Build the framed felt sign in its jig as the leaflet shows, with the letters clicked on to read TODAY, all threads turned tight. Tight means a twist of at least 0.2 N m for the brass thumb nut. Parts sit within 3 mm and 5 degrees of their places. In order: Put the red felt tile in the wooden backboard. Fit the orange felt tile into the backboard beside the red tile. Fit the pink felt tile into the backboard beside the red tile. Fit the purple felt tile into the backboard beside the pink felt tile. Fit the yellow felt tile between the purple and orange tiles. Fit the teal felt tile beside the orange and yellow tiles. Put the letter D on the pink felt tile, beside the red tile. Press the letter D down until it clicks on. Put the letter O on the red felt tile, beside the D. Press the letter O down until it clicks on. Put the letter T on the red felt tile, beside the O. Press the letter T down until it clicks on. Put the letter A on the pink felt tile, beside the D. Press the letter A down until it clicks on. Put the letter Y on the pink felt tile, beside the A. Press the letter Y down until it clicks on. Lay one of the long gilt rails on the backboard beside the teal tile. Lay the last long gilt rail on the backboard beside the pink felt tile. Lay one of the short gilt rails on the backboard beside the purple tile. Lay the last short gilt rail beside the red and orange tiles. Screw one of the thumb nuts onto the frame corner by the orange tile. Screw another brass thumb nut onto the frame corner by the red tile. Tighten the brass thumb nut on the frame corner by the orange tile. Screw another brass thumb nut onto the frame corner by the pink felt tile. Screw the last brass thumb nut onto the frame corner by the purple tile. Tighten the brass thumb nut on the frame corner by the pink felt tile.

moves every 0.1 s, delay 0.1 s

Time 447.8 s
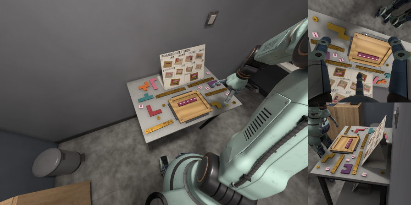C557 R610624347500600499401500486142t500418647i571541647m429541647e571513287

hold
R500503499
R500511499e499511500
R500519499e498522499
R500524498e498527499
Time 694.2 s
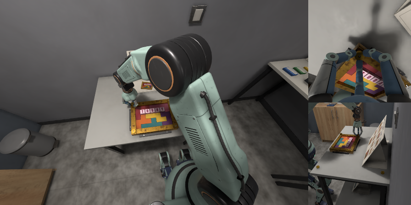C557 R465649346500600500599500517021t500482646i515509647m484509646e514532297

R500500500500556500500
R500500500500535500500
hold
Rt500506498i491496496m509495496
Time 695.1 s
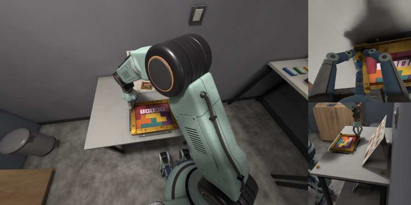C557 R465649346500600500586500450022t500481646i516510647m483509646e513532297

R500501500500485500500t500497500m498502500
R500500500500474500500
R500500500500462500500i502501500
R500500500500451500500m499501500
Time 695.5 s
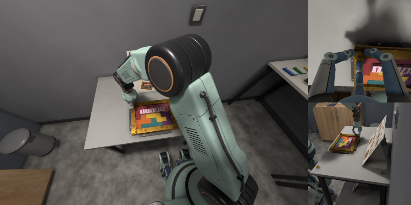C557 R465649346500600500596500473027t500478646i518510647m481510646e514532297

R500500500500445500500t500499500
R500500500500442500500
R500500500500441500500
R500500500501442500500
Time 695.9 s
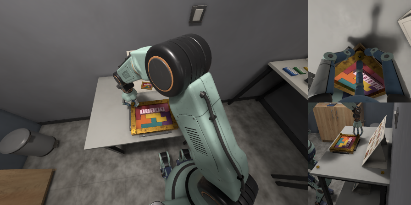C557 R465649345500600500580500560030t500477646i520511647m480511646e513533297

R500500500501441500500
R500500500500442500500
R500500500500441500500
R500500500500443500500
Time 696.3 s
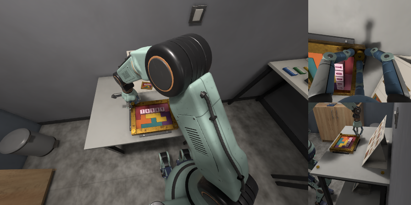C557 R465649346500600500514500599030t500477646i520511647m480511646e514532297

R500500500500442500500
R500500500501442500500
R500500500501442500500
R500500499500442499500
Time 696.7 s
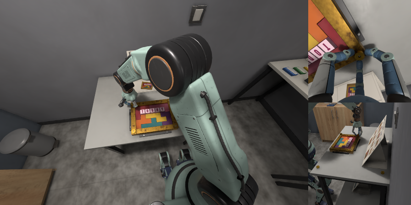C557 R465649346499600500424499565030t500477646i520511647m480511646e514532297

R500500500500442499500
R500500500501441500500
R500500500501442500500
R500500500500442500500
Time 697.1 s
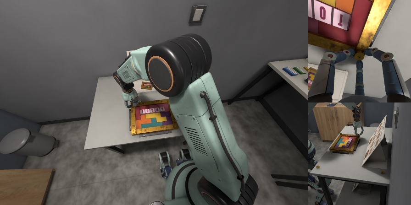C557 R465649345500600500400500493030t500477646i520511647m480511646e514532297

R500500500500441500500
R500500500501442500500
R500500500501442500500
R500501500501442500500
